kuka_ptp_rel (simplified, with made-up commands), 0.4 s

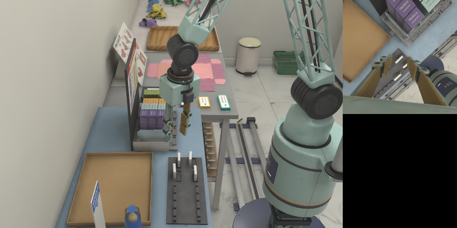R joints -10 18 133 -8 27 -110, 546 66 149, 4 -6 -100, -80 -60 0, 55. Torso joints 63. Camera 556 1067 914, 1 -83 -56, -100 -1 0

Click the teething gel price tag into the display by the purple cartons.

PTP_REL {A1 0.47, A2 1.65, A3 4.49, A4 4.58, A5 -5.58, A6 -34.81}
